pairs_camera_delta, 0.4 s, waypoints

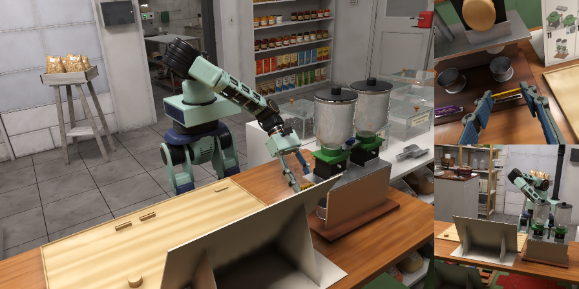R 278 128 1068, 38 86 -33, -87 21 -44, 56. Base. Camera 647, -8 -91 -41

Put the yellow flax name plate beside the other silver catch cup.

position x=+2 y=+8 z=+4 rotation rx=+0.7 ry=+0.2 rz=+0.6 grip=-9 | base forward=+0 left=+0 turn_left=+0.0
